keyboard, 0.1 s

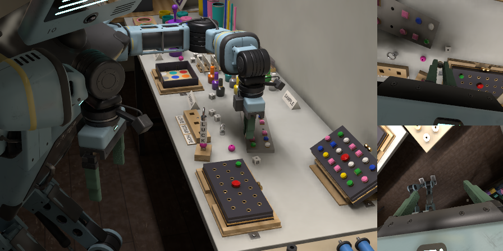R -153 567 804, 0 100 0, -23 0 -97, 110. L 165 735 1248, 0 100 0, 16 0 -99, 14. Base. Camera 827, 0 50 87, 100 0 0

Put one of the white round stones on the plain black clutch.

L> a4 s22 q1 x14
